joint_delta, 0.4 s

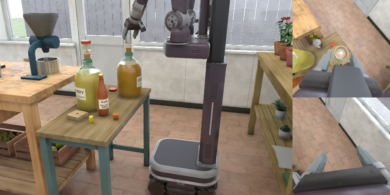R joints 120 9 49 104 97 44 -11, 15 -578 303, 45 -60 -66, -43 -80 42, 94. L joints -20 0 20 133 -62 -17 41, 380 5 382, 43 -44 -79, -71 -70 1, 61. Torso joints 704. Base. Camera -125 1517 563, 24 -91 -34, -97 -25 0

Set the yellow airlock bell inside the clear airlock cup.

R500498498501499500502500 L681476412604288439588500 T499 B500500500
